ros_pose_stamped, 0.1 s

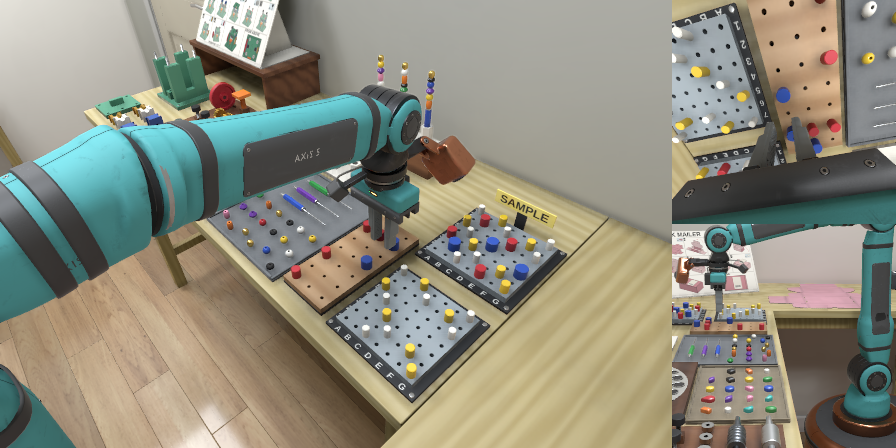R 610 126 55, 0 0 -100, -8 100 0, 22. Camera 232 -296 565, 42 64 -65, 80 -59 -6
pose: {position: {x: 0.6101, y: 0.1259, z: 0.0548}, orientation: {x: 0.042, y: -0.999, z: 0.002, w: 0.001}}
gripper: {position: 0.0225}

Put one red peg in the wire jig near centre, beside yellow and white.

pose: {position: {x: 0.6357, y: 0.1615, z: 0.0524}, orientation: {x: 0.042, y: -0.999, z: 0.000, w: 0.000}}
